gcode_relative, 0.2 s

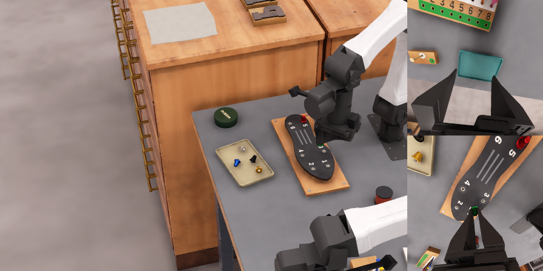R 286 -232 869, 0 -1 -100, -67 -74 1, 11. L 396 295 889, 1 -4 -100, -4 100 -4, 75. Camera 725 1032 2048, -8 -75 -66, -99 16 -6

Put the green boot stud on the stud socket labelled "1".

T1 G91 G1 X-7.9 Y29.8 Z-2.1 A0.2 B-0.6 C6.9 S1.4
